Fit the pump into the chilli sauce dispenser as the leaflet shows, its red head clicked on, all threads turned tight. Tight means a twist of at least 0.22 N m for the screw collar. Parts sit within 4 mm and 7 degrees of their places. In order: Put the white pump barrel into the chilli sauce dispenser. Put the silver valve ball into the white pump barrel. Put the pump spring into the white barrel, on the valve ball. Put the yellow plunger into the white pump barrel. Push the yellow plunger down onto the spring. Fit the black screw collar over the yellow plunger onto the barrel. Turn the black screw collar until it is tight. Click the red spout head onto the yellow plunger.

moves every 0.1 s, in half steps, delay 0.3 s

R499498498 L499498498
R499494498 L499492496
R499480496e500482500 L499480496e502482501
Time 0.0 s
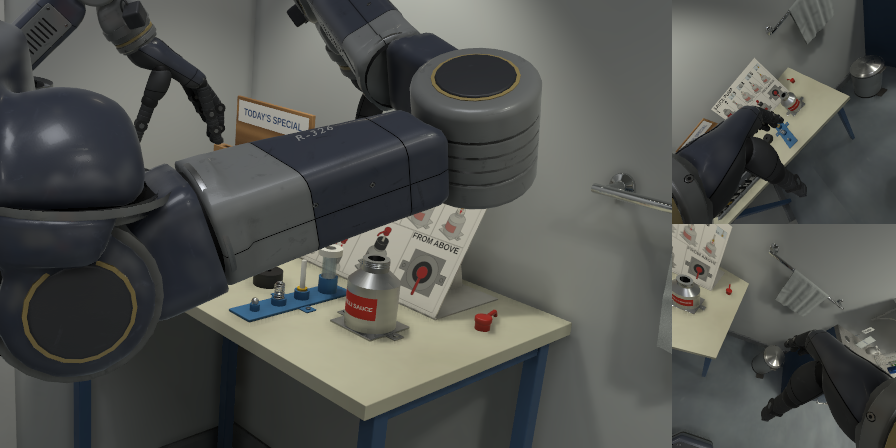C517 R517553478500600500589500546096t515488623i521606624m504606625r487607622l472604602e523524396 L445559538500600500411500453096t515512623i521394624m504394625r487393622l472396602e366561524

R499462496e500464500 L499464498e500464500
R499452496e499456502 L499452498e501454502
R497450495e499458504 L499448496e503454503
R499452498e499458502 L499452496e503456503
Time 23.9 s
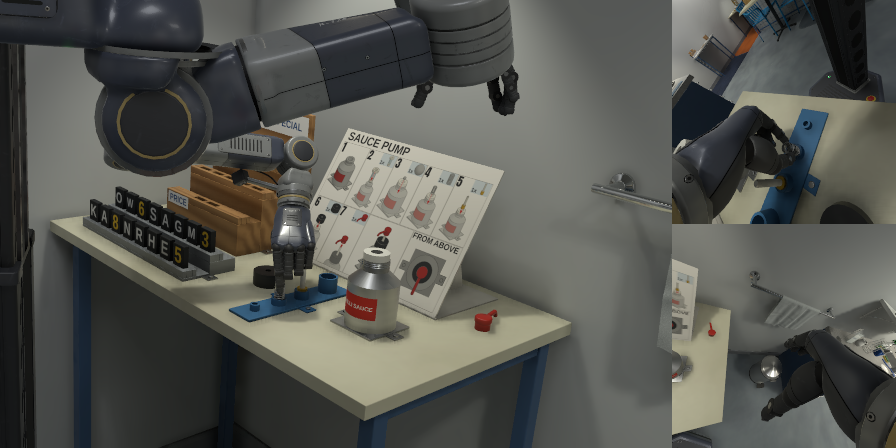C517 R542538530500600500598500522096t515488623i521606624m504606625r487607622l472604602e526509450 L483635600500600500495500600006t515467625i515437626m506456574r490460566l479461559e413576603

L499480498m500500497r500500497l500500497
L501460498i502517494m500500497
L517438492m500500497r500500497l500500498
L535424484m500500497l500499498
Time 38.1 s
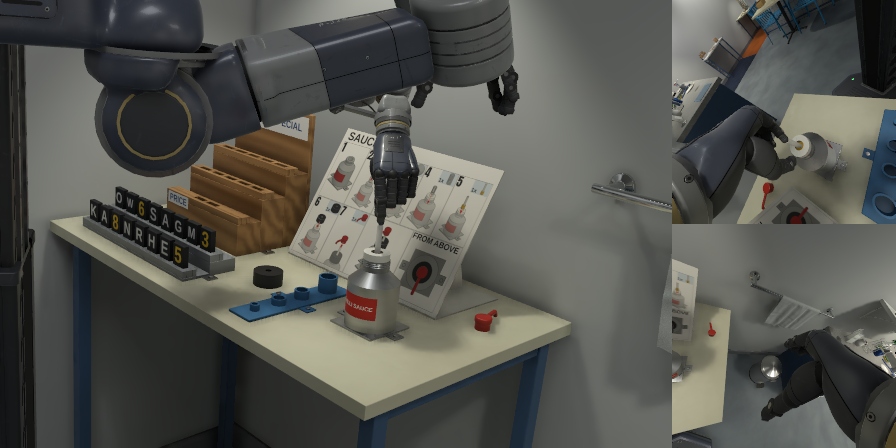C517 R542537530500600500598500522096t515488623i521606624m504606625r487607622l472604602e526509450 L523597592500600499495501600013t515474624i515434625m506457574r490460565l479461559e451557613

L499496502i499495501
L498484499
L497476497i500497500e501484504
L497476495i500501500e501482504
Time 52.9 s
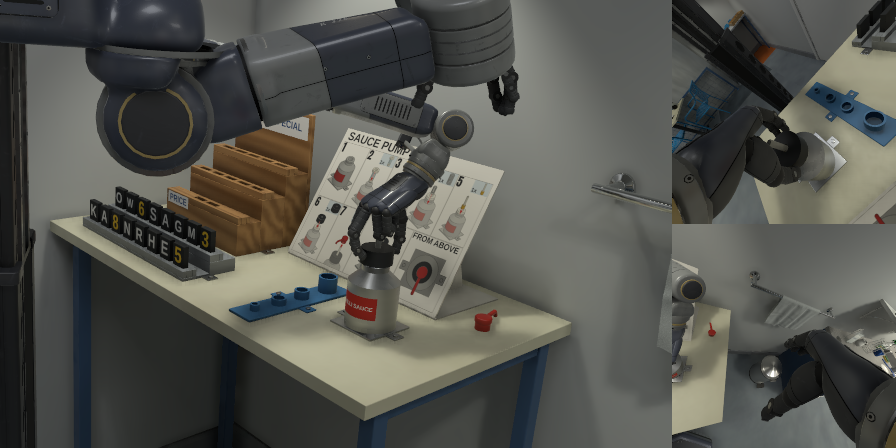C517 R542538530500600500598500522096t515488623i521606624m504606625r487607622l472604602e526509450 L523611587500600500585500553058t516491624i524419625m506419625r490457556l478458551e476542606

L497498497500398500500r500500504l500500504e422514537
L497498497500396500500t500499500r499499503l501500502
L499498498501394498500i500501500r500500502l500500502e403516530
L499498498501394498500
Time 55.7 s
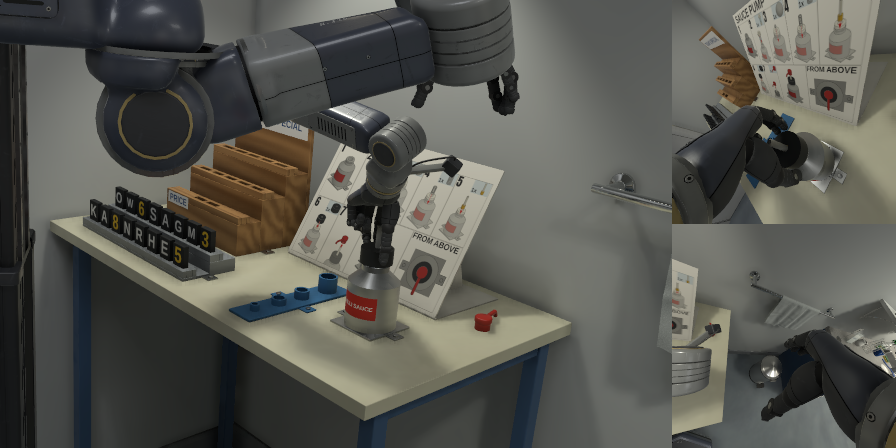C517 R542538530500600500598500522096t515488623i521606624m504606625r487607622l472604602e526509450 L523611587501600500536500407067t515494624i524412625m506412625r490460566l479461560e473545607

L499498498500492500500
hold
hold
L499498498500500500500t500495500i500505500m500505500
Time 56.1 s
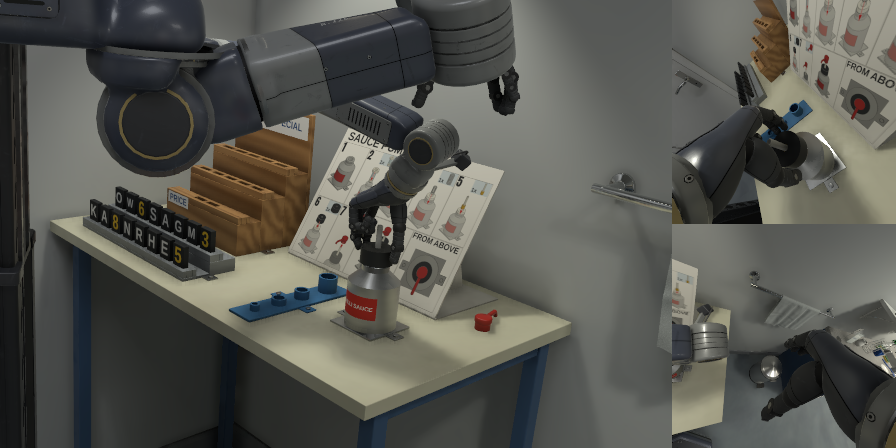C517 R542538530500600500598500522096t515488623i521606624m504606625r487607622l472604602e526508450 L524611587500600500561500421067t515494624i524412625m506412625r490460566l479461560e478540604

hold
Lt500495500m500505500
Lt500495500i500505500m500505500
Lt500496500i500505500m500505500
Lt500496500i500505500m500505500
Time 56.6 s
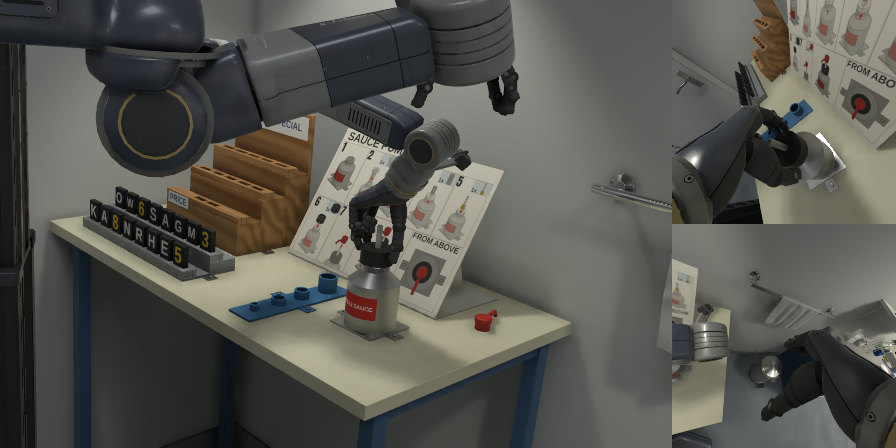C517 R542538530500600500598500522096t515488623i521606624m504606625r487607622l472604602e526508450 L524610587500600500561500421060t515491624i524416625m506415625r490460566l479461560e478540604

Lt500496500i500502500m500502500
Lt500487499i499505500m500505499r500500498l500499498
Lt501479497i499509499m500509498r500500497l501500497
Lt501478496i499510498m500510497
L499498498500506500500t501477496i499512498m500512497r500500497l501499497e505488497
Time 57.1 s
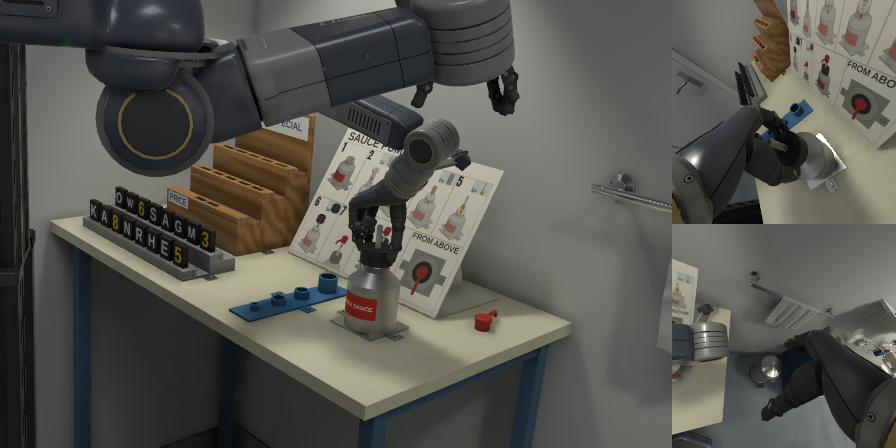C517 R542538530500600500598500522096t515488623i521606624m504606625r487607622l472604602e526508450 L524611587500600500561500421053t515488624i524420626m506420626r490460566l479461560e478540604

L499498498500526500500r500500497l501500497e504462499
L498498499500552500500e492454508
L498498499500580500500m500512497r500500497l500500498
L498500499500598500500
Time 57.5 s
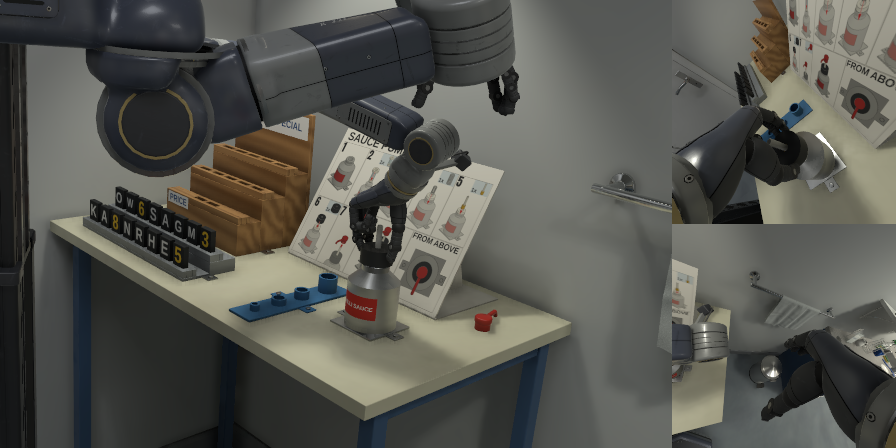C517 R542537530500600500598500522096t515488623i521606624m504606625r487607622l472604602e526508450 L524611587500600500560500420051t516486624i524420625m506420625r490460563l479461557e478539604

L499498498501604498500r500499497l500500498
L499498498501604498500e434462532
L499500498500604500500l500499498
L499498498500602500500r499499498e419458524
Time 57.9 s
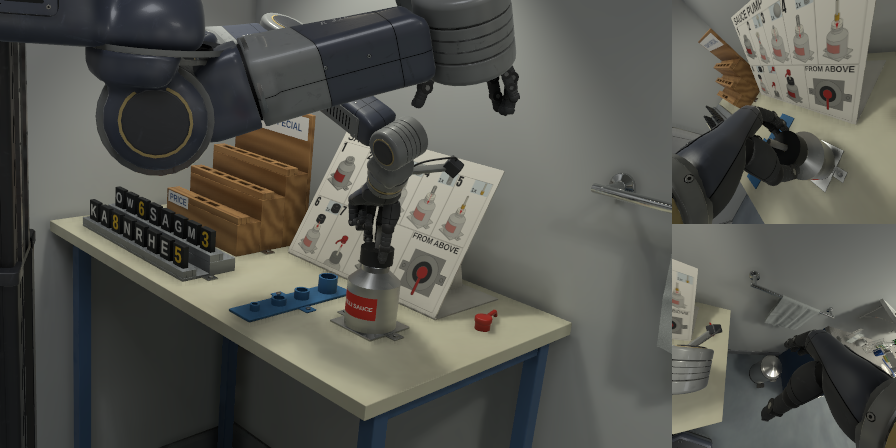C517 R542538530500600500598500522096t515488623i521606624m504606625r487607622l472604602e526508450 L524611587500600500497500400051t515486624i523421625m506420625r491460559l479460554e469529610

L499498498500594500500
L499498498500580500500
L499498498501564498500r500498499l500499499e444492510
L501498498499550498500e454504509
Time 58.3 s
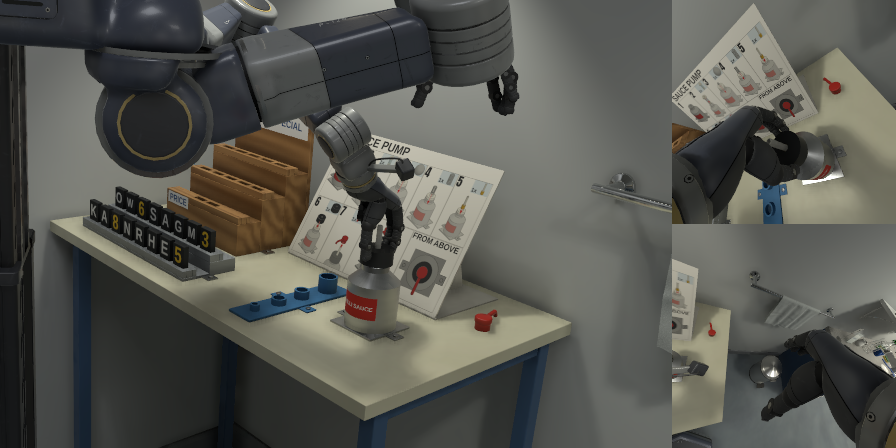C517 R542537530500600500598500522096t515488623i521606624m504606625r487607622l472604602e526509450 L524611587500600500434500425051t515486624i523421625m506420625r490459557l479460552e456521615

L501498498498544499500e467500506
L499498498500544500500e479492501
L499498498500536500500e488490499
L501498498501520498500
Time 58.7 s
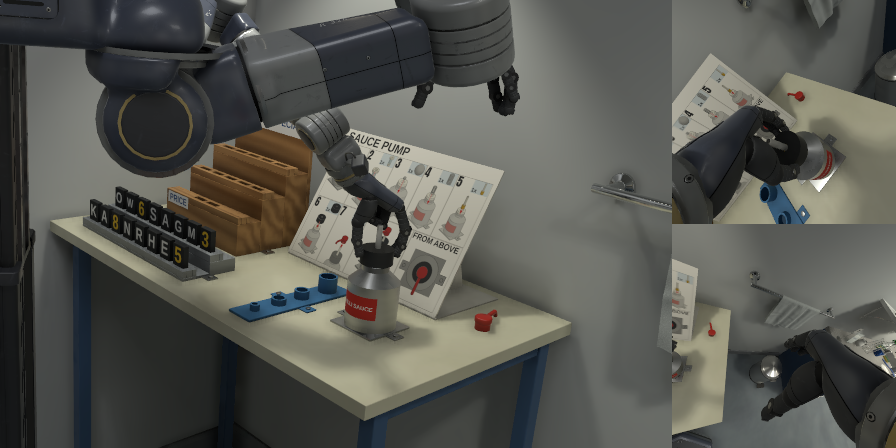C517 R542538530500600500598500522096t515488623i521606624m504606625r487607622l472604602e526509450 L523611587500600500405500468051t515486624i524421625m506420625r490457556l478459551e443518617

hold
L499498498500500500500
hold
hold
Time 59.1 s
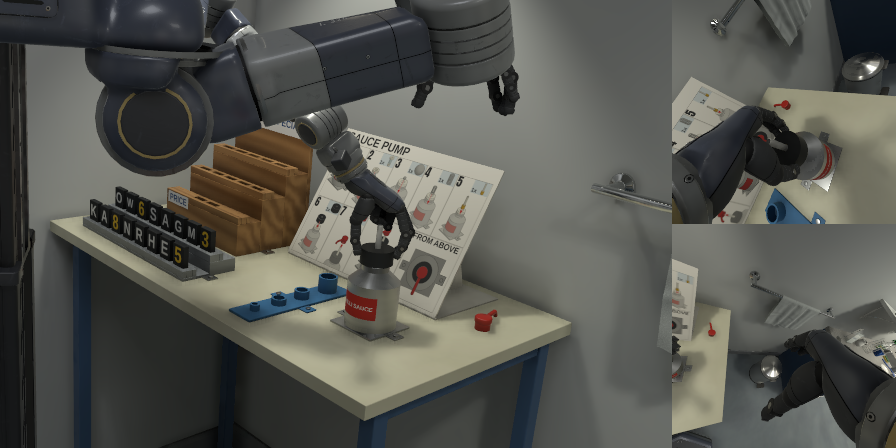C517 R542538530500600500598500522096t515488623i521606624m504606625r487607622l472604602e526508450 L523611587500600500400500493051t515486624i523421625m506420625r490457556l478458551e439516617

hold
Le488526507
Le474552512
Le468564512
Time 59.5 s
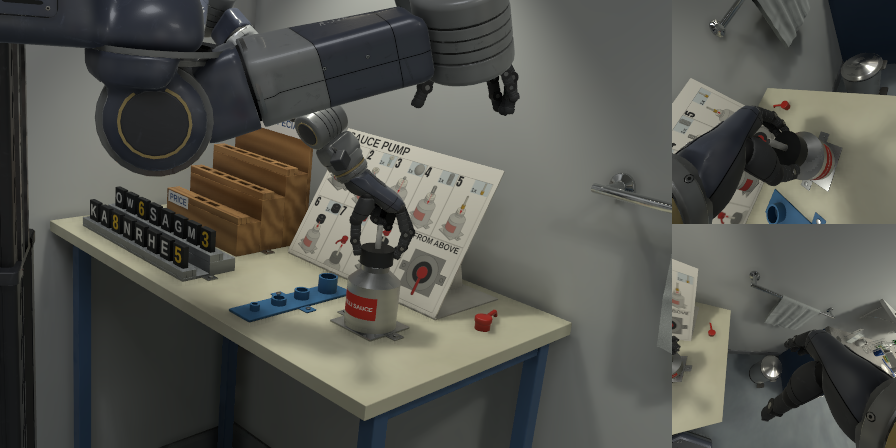C517 R542538530500600500598500522096t515488623i521606624m504606625r487607622l472604602e526508450 L523611587500600500400500493051t515486624i524421625m506420625r490457556l478458551e439516617

Le473566507
Le469568506
Le473570501
Le476576496
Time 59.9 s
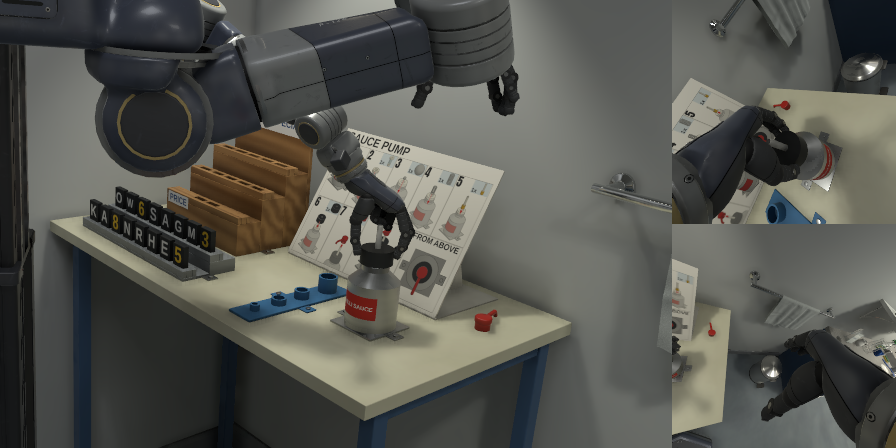C517 R542538530500600500598500522096t515488623i521606624m504606625r487607622l472604602e526509450 L523611587500600500400500493051t515486624i524421625m506420625r490457556l478458551e434525619

L499498498500512500500e483550495
L499500498500536500500
L499500498500552500500
L499498498500558500500
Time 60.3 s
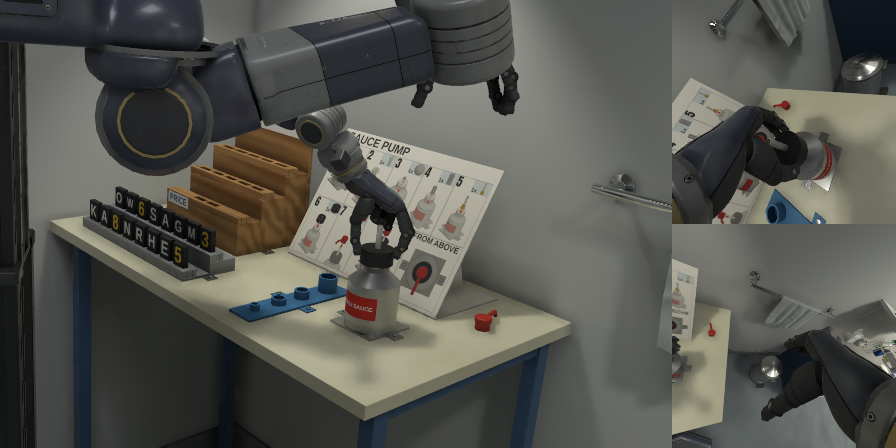C517 R542538530500600500598500522096t515488623i521606624m504606625r487607622l472604602e526509450 L523611587500600500400500494051t515486624i524421625m506420625r490457556l478458551e427543618

L499498498501560498500e505526497
L498500499501562498500
L499500498500574500500
L499498498500584500500
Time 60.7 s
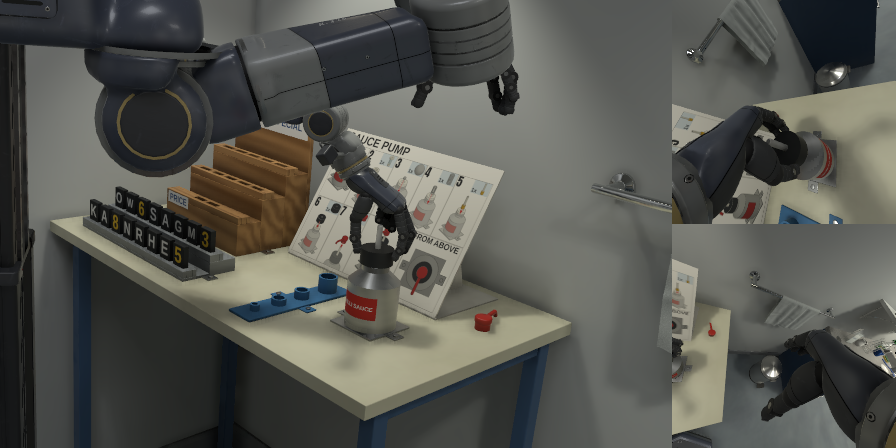C517 R542537530500600500598500522096t515488623i521606624m504606625r487607622l472604602e526509450 L523611587499600500404499527051t515486624i523421625m506420625r490457556l478458551e428539619

L499500498500592500500
L499500498500602500500e591512491
L499498498501606498500
L501500498501608498500e611490477
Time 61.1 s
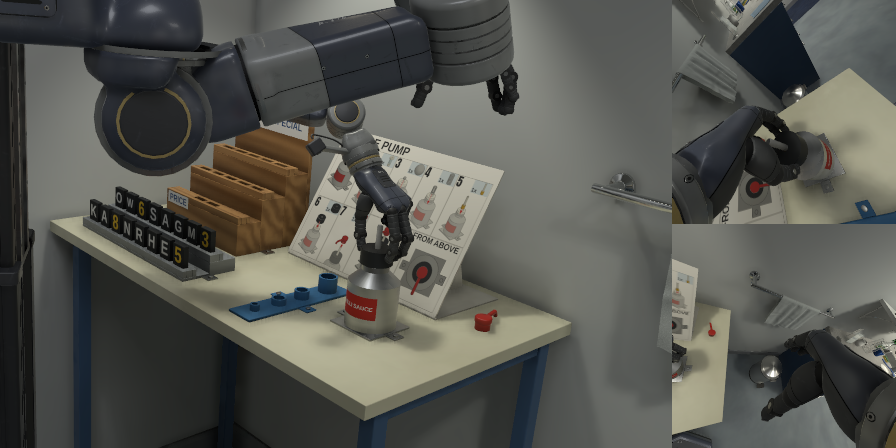C517 R542537530500600500598500522096t515488623i521606624m504606625r487607622l472604602e526508450 L523611587499600500432500573051t516486624i524421625m506420625r490457556l478458551e433549618

L501500498500608500500
L499498498502608501500e607478462
L499500498502608501500
L499500498502608501500e581474457
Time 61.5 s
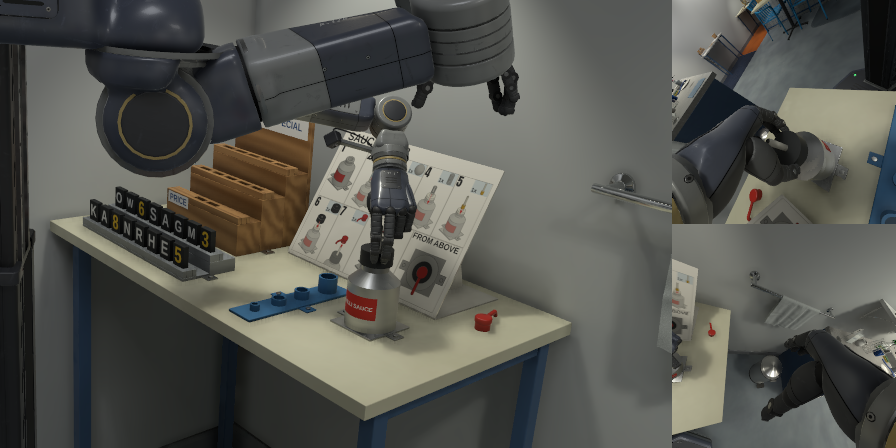C517 R542537530500600500598500522096t515488623i521606624m504606625r487607622l472604602e526509450 L523611587500600499515501599051t516486624i524421625m506420625r490457556l478458551e459549613

L499498498502596501500
L501498498502576501500
L501498498502550501500
L499498498502524499500
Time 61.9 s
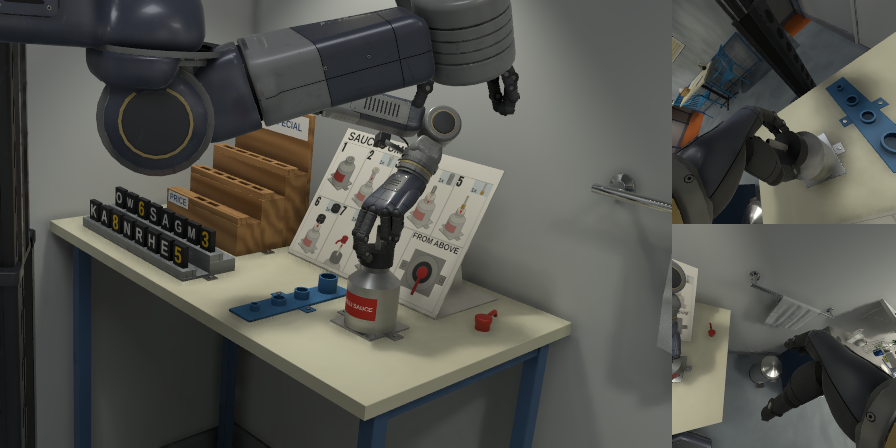C517 R542538530500600500598500522096t515488623i521606624m504606625r487607622l472604602e526509450 L523611587500600499576500565051t516486624i524421625m506421625r490457556l478458551e473545607

Lt499477496m500511498
hold
hold
L499498498500496500500t499488499i500506500m500506499
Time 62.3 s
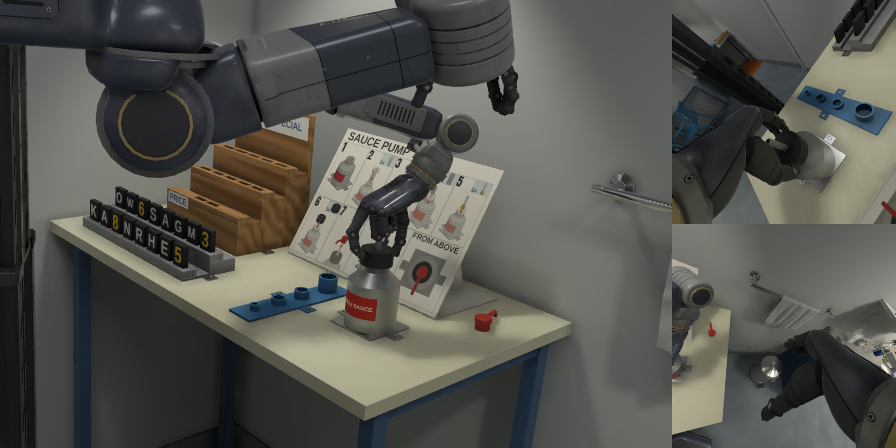C517 R542537530500600500598500522096t515488623i521606624m504606625r487607622l472604602e526509450 L524611587500600500595500530051t516486624i524421625m506420625r490457556l478458551e478543604

L499498498500492500500t501500500i500501500m500501500
L499498498500488500500t501502500i500499500m500499500e502500499
L499500498500480500500t501503500i499497500m500498500
L499500498500464500500t500503500i499496500m500496500
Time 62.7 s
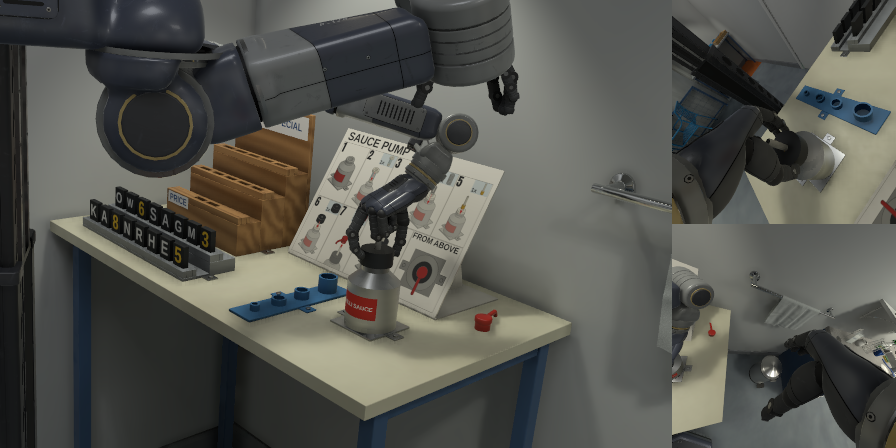C517 R542537530500600500598500522096t515488623i521606624m504606625r487607622l472604602e526509450 L524611587500600500595500532051t516486624i524420625m506420625r490457556l478458551e478543604

L497498497500446500500t500507500i500493500m500493500r500501502l500501501e478512515
L496498499502424501500t499505500i500495500m500495500r500504503l501502505
L496500499500406500500r500501505l500501504e439518534
L497498497500396500500r500501504l501502504
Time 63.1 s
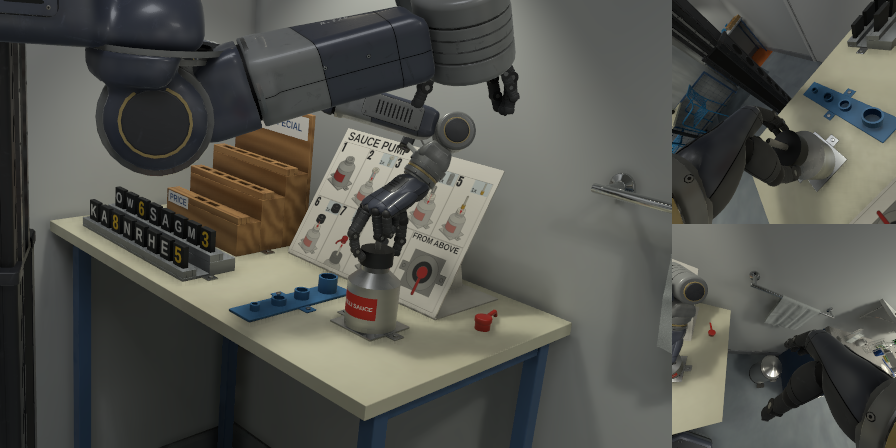C517 R542538530500600500598500522096t515488623i521606624m504606625r487607622l472604602e526508450 L524611587500600500588500547057t516489625i524417625m507417626r490457556l478458551e476544605

L499496498500394500500r500499505l500501504e412520535
L499498498501396498500r500501505l501501504
L497498497501396498500r500501504l500499503e401514524
L499498498500396500500r500500502l501500502
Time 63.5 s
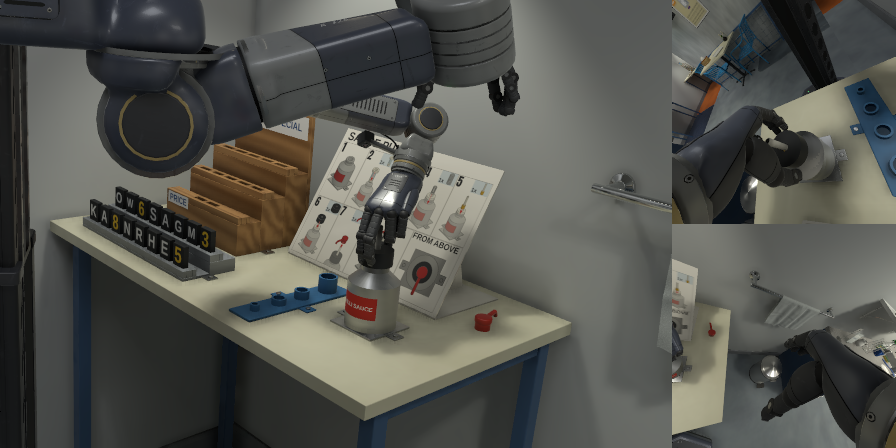C517 R542538530500600500598500522096t515488623i521606624m504606625r487607622l472604602e526508450 L524611587499600500529500596067t515494625i524412625m507413626r490459561l478461555e458549614

L499498498500396500500r500500501l500500501e408496511
L499498498501404498500e423476509
L499498498501412498500e454434511
L499498496500426500500e487398511
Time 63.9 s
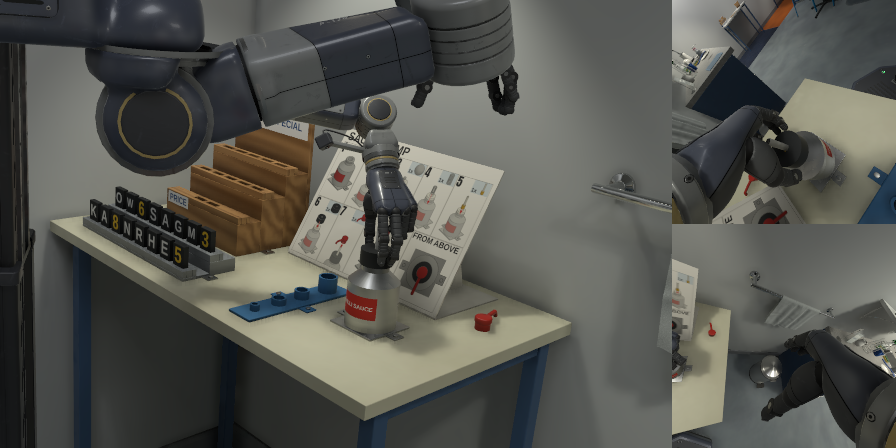C517 R542537530500600500598500522096t515488623i521606624m504606625r487607622l472604602e526509449 L524611587499600500451499587067t515494625i524412625m507413626r490460565l479461559e436550617

L499498496498444499500e515390504
L501498498499454498500
L501500498500458500500e522440495
L497498497500460500500
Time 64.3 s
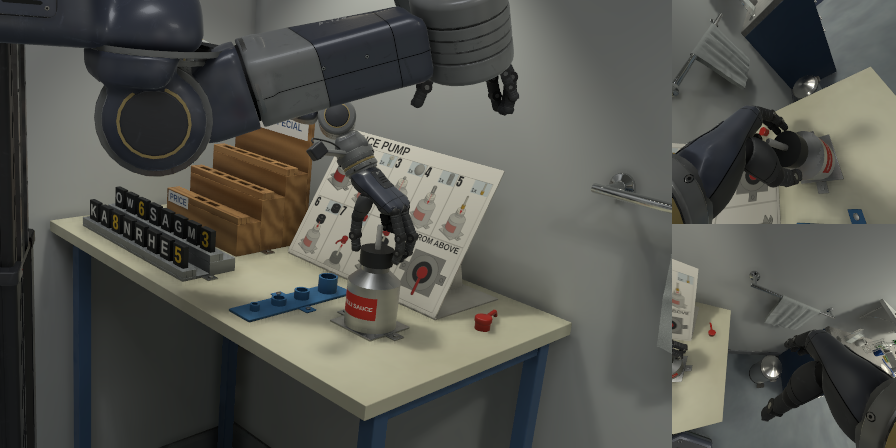C517 R542537530500600500598500522096t515488623i521606624m504606625r487607622l472604602e526508450 L524611587499600500412499548067t515494625i524412625m507412626r490460566l478461559e430537619

L497498495500456500500
L499498496500448500500
L501498498500440500500
L501498502501436498500
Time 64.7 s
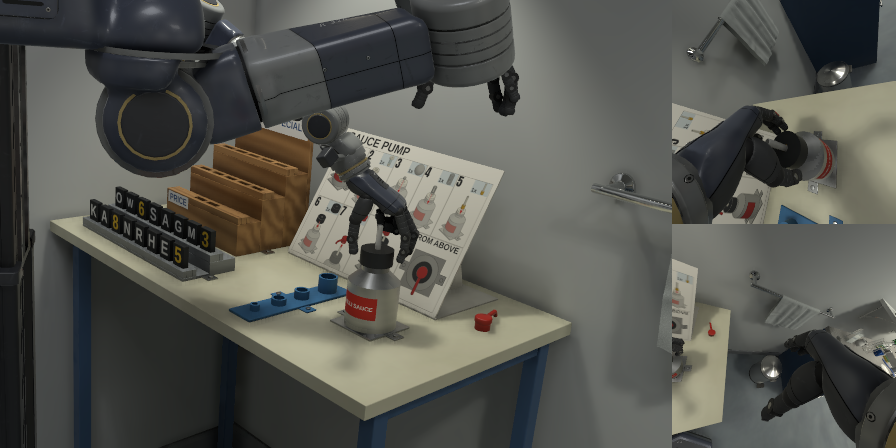C517 R542538530500600500598500522096t515488623i521606624m504606625r487607622l472604602e526509450 L523611587500600500401500513067t515494625i524412625m507412626r490460566l478461559e435522618

L502498501501422498500e533570498
L501498498500404500500
L501498498502396501500e594564481
L501498498502394501500e605552472
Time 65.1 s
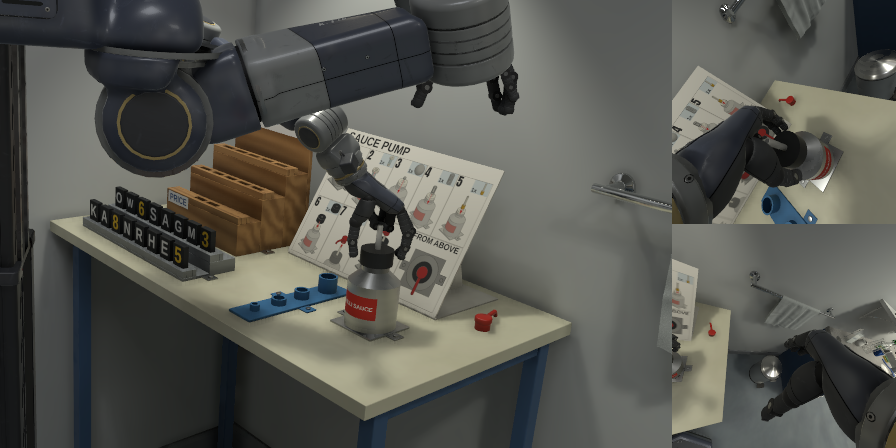C517 R542537530500600500598500522096t515488623i521606624m504606625r487607622l472604602e526509450 L524611587500600499406500466067t515494625i524412625m507412626r490460566l478461559e436538619

L499498498502394501500
L497500497501398502500e594538458
L495502495499414502500e581498465
L497500495499434502500e564466477
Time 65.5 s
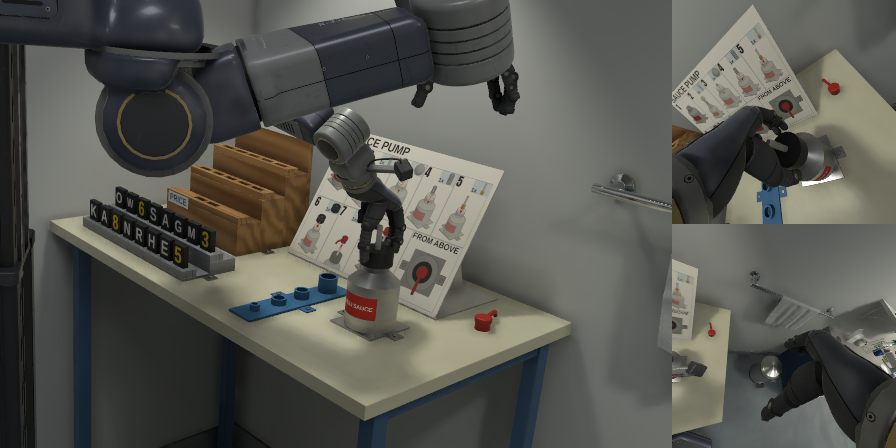C517 R542537530500600500598500522096t515488623i521606624m504606625r487607622l472604602e526508450 L524611587501600500449500414067t515494625i524412625m507412626r490460566l478461559e451548616

L499498498501462502500
Le516488494
hold
hold
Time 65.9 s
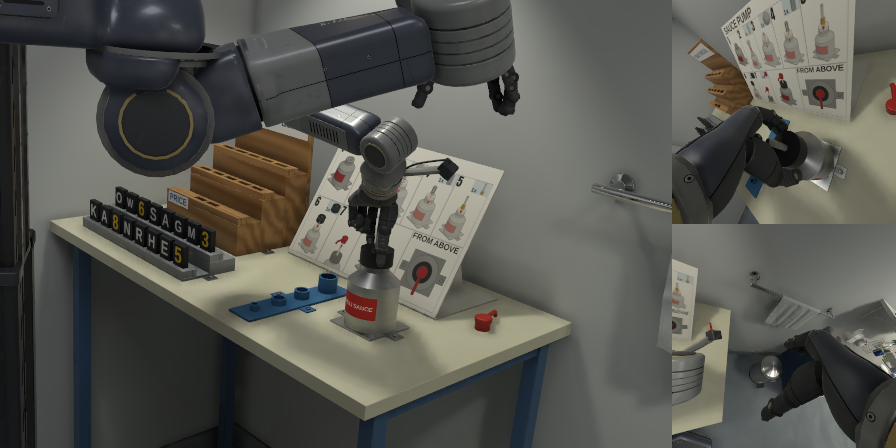C517 R542538530500600500598500522096t515488623i521606624m504606625r487607622l472604602e526508450 L524612587500600500512500401067t515494625i524412625m507412626r490460566l478461559e468549609

hold
hold
hold
L501500498
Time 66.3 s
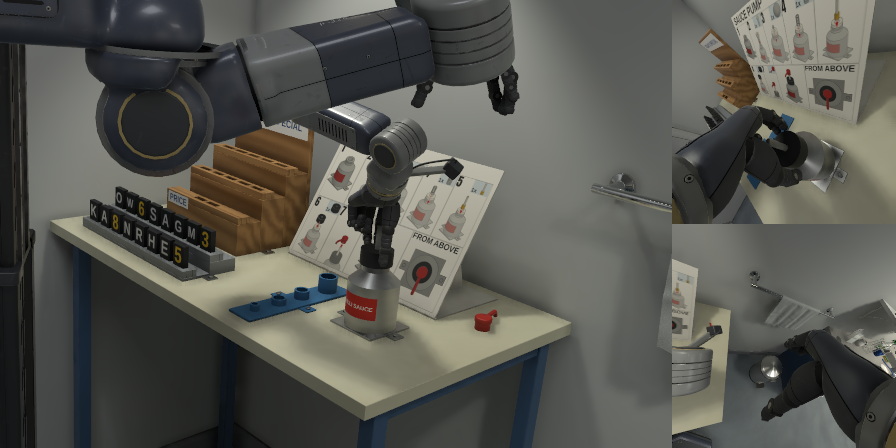C517 R542537530500600500598500522096t515488623i521606624m504606625r487607622l472604602e526508450 L524611587500600500517500401067t515494625i524412625m507412626r490460566l478461559e470548608

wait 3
Lt500495500i500505500m500505500
hold
Lm500505500
Lt500496500i500505500m500505500
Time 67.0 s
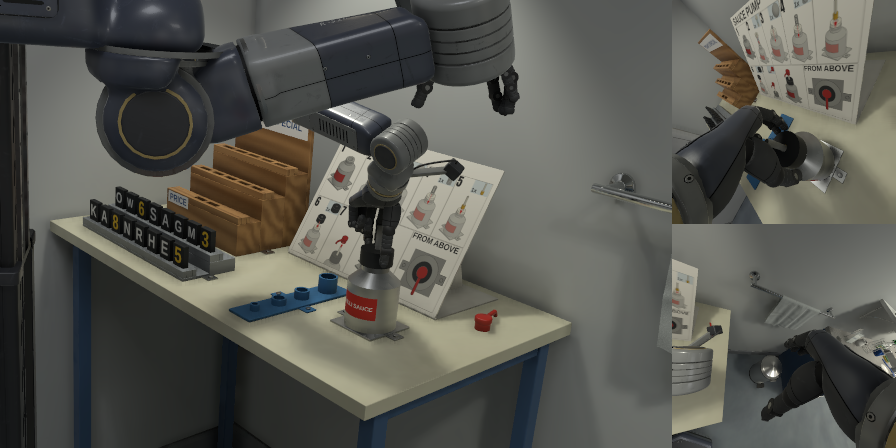C517 R542538530500600500598500522096t515488623i521606624m504606625r487607622l472604602e526508450 L524612587500600500517501401067t515494625i524412625m507412626r490460566l478461559e470548608

Lt500496500i500505500m500505500
Li500505500m500502500
Lt499500500i500501500
Lt500492500i500503500m500504499r500500499l500500499
Lt501484498i499507499m500509498r500500497l501500497
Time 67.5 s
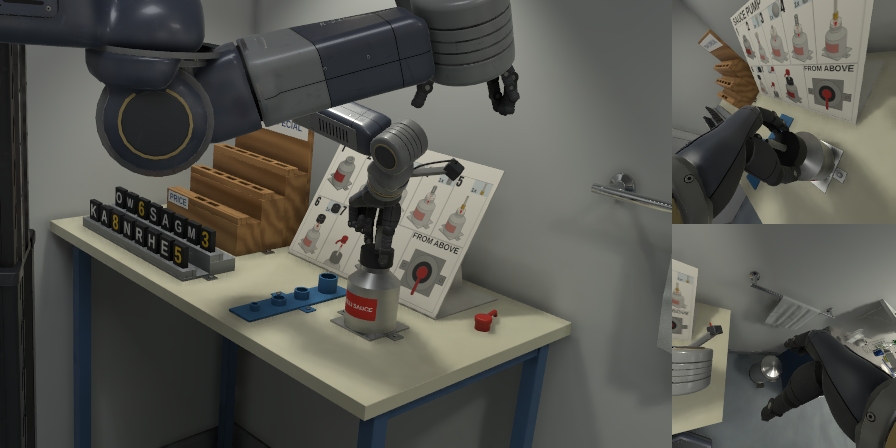C517 R542538530500600500598500522096t515488623i521606624m504606625r487607622l472604602e526508450 L524612587500600500517501401054t515489625i524420626m507419626r490460566l478461559e470548608

Lt501477496i499510498m499512497
Lt501479496r500500497
Lt501478496i499512498m500513497r500500497l501499497e494524498
Le491540496
L499496498501506498500m500513497r500500497e486538496
L499496498501528498500r500500497l500500498e478518507
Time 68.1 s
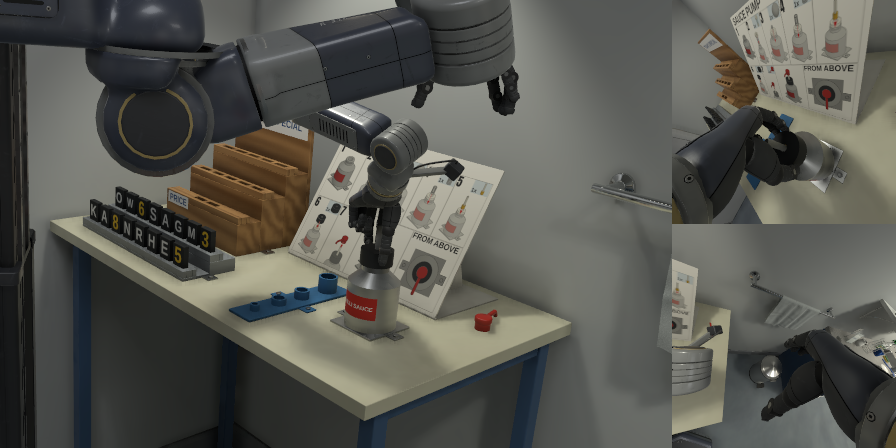C517 R542538530500600500598500522096t515488623i521606624m504606625r487607622l472604602e526508450 L524612587500600500517500401051t515486624i524421625m506420625r490460563l479461557e470548608

L499498498500552500500
L499498498500578500500
L499498498500594500500r499499498l500499498e427452541
L499498498500600500500
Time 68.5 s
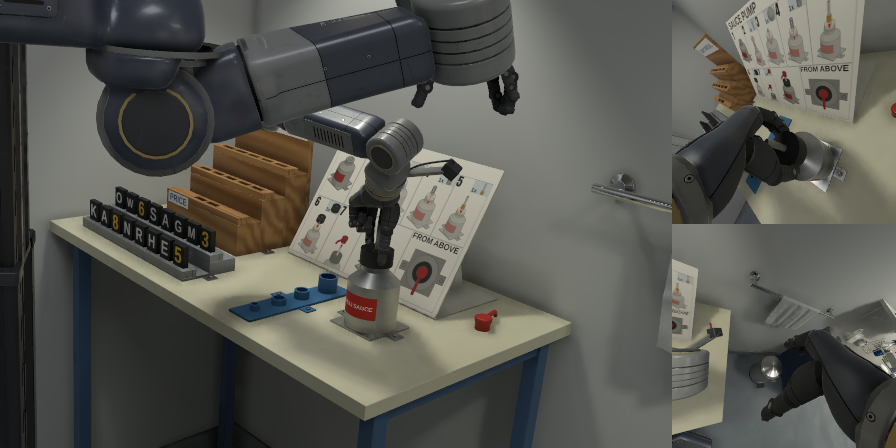C517 R542538530500600500598500522096t515488623i521606624m504606625r487607622l472604602e526508450 L524612587500600500507500400051t515486624i524421625m506420625r491460559l479460554e466555609

L497498497500600500500e407448532
L497498497498600499500
L497498497498598499500t501477496i499511499r500498499l500499499e420438514
L497498495498590499500
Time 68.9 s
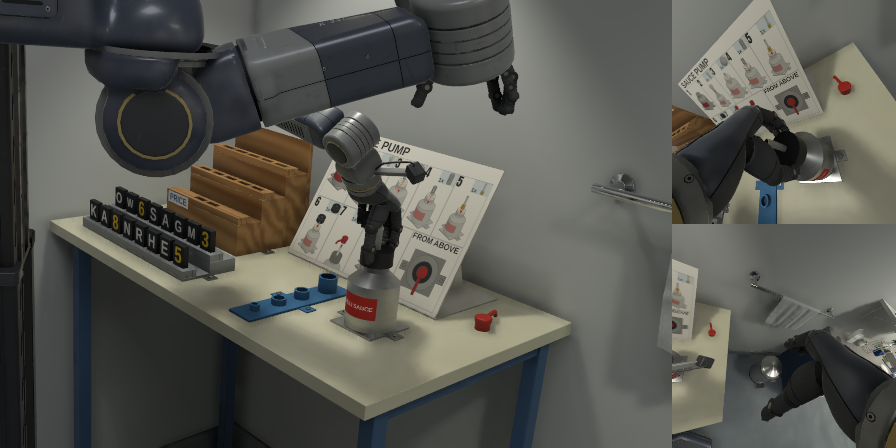C517 R542537530500600500598500522096t515488623i521606624m504606625r487607622l472604602e526509450 L524612587500600500436500423050t515487624i524422625m506421625r490459557l479459551e446543618

L495498495498582499500e486412496
L497498497498566499500
L499498498498548499500
L499498498500536500500e521458491
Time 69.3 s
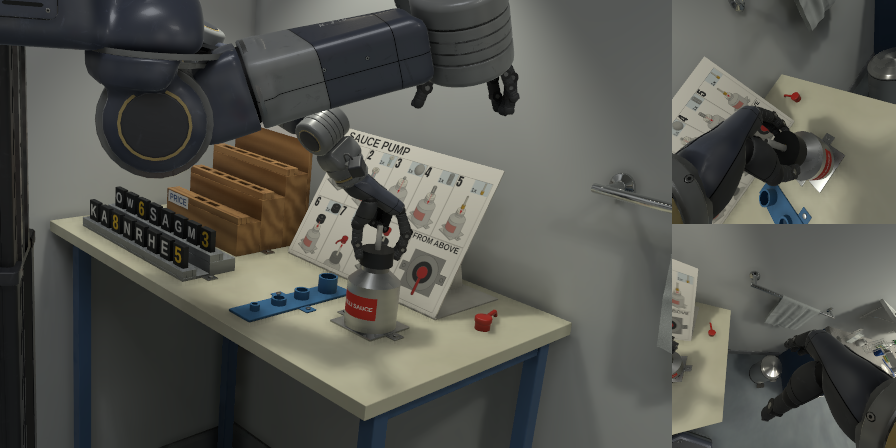C517 R542538530500600500598500522096t515488623i521606624m504606625r487607622l472604602e526509450 L524612587499600500403499477050t516486624i524422625m506420625r490458556l478458551e435533619

L498498499501534498500e498512501
L498498499501536498500e472558511
L499498498500538500500
L499498498502548501500
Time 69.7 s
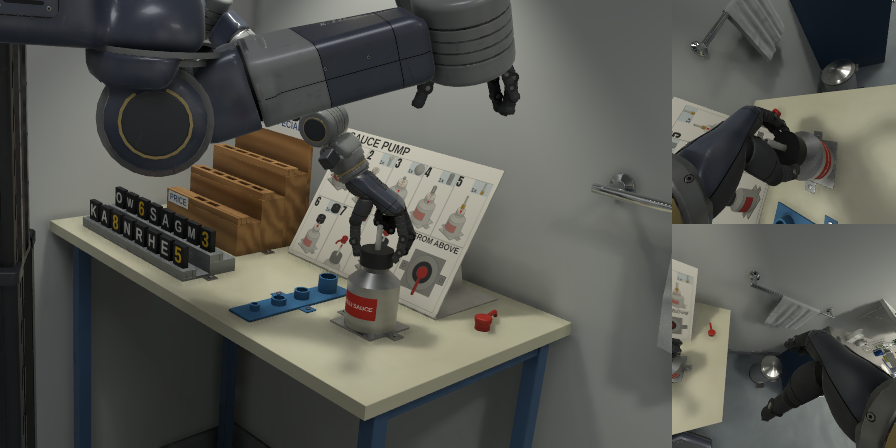C517 R542538530500600500598500522096t515488623i521606624m504606625r487607622l472604602e526509449 L523612587500600500402500517050t516486624i524421625m506420625r490458556l478458551e438517617

L499498498500562500500
L499498498500572500500
L499498498502586501500t499478496e551550495
L498498499502596501500
